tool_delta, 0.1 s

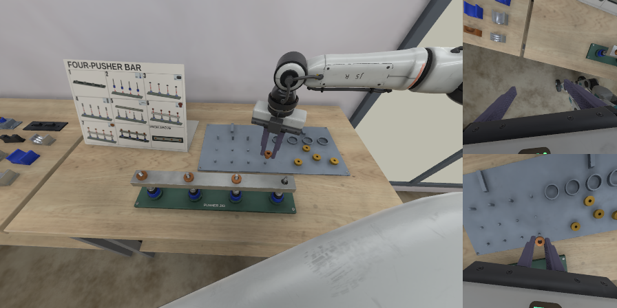R 122 411 352, 0 100 0, 93 0 -38, 25. L -526 221 74, 0 100 0, 94 0 34, 128. Base. Head -20 50. Camera 477, 0 77 64, 100 0 0

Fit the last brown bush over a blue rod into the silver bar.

R485515457500500500475 L500500500 B500500500 E501500
